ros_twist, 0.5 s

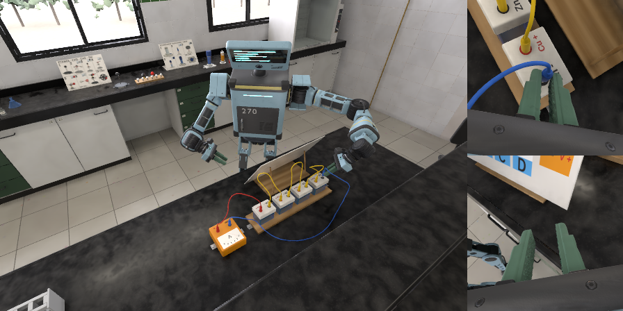R 465 -143 129, 1 82 -57, 100 -1 0, 26. L 485 387 131, 2 -62 -79, -100 -2 -1, 10. Base. Camera 1411 96 956, -76 -15 -63, -17 98 -3

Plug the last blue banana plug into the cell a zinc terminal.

right_twist: {linear: {x: 0.000, y: 0.000, z: 0.000}, angular: {x: 0.00, y: 0.00, z: 0.00}}
right_gripper: {position: 0.026}
left_twist: {linear: {x: 0.001, y: -0.005, z: -0.013}, angular: {x: 0.00, y: 0.00, z: 0.00}}
left_gripper: {position: 0.000}
cmd_vel: {linear: {x: 0.000, y: 0.000}, angular: {z: 0.000}}
